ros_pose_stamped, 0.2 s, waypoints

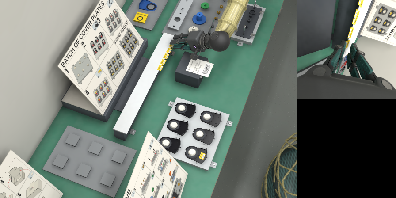R 724 -429 86, 72 -46 -52, 48 -23 85, 16. Base. Camera 828 912 1716, 2 -54 -84, -100 3 -4
pose: {position: {x: 0.7244, y: -0.4290, z: 0.0857}, orientation: {x: 0.752, y: 0.444, z: 0.220, w: 0.435}}
gripper: {position: 0.0156}
base: {forward: 0.0000, left: 0.0000, turn_left: 0.000}

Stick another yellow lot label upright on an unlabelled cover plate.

pose: {position: {x: 0.7246, y: -0.4297, z: 0.0872}, orientation: {x: 0.749, y: 0.439, z: 0.226, w: 0.442}}
gripper: {position: 0.0154}
